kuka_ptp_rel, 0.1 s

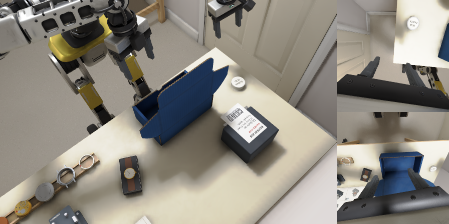R joints 123 19 -97 96 112 -87 64, 419 -20 1085, 17 4 -98, -19 98 1, 80. L joints -31 129 29 108 111 -72 27, 427 329 998, 10 11 -99, -17 -98 -13, 70. Torso joints 366. Camera 887 -253 1682, -43 28 -86, 63 77 -6

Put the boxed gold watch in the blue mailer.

R: PTP_REL {A1 0.46, A2 4.04, A3 -0.77, A4 5.60, A5 -7.42, A6 5.64, A7 -5.70}
L: PTP_REL {A1 1.68, A2 -0.83, A3 -1.85, A4 4.27, A5 -8.24, A6 2.33, A7 -3.13}
SET_torso({t1 0.9})
